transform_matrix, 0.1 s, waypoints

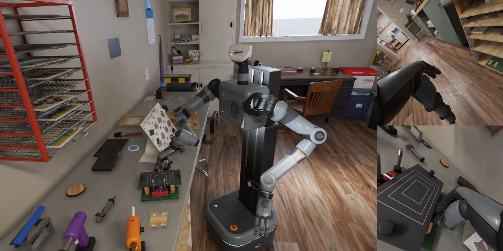R 559 4 808, 1 0 -100, 91 -42 0, 8, tips 17 35 124, 25 59 124, 6 61 124, -14 43 56. L 239 435 634, 0 0 -100, -71 -70 0, 96, tips 17 13 122, 29 -106 123, 6 -107 125, -18 -107 121. Base. Camera 902 1078 1568, -38 -83 -41, -90 43 -4
right matrix: 0.421 0.907 0.006 0.559 0.907 -0.421 0.004 0.004 0.006 0.004 -1.000 0.808; gripper: 0.008; thumb: 0.017 0.035 0.124; index: 0.025 0.059 0.124; middle: 0.006 0.061 0.124; ring: -0.014 0.043 0.056
left matrix: 0.703 -0.711 -0.001 0.239 -0.711 -0.703 -0.005 0.435 0.002 0.004 -1.000 0.634; gripper: 0.096; thumb: 0.017 0.013 0.122; index: 0.029 -0.106 0.123; middle: 0.006 -0.107 0.125; ring: -0.018 -0.107 0.121
base: 0.000 0.000 0.000

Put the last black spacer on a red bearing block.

right matrix: 0.420 0.907 0.004 0.559 0.907 -0.420 0.013 0.004 0.014 -0.001 -1.000 0.808; gripper: 0.000; thumb: 0.018 0.041 0.123; index: 0.025 0.057 0.124; middle: 0.006 0.058 0.123; ring: -0.013 0.042 0.056
left matrix: 0.703 -0.711 -0.002 0.239 -0.711 -0.703 -0.004 0.435 0.002 0.004 -1.000 0.634
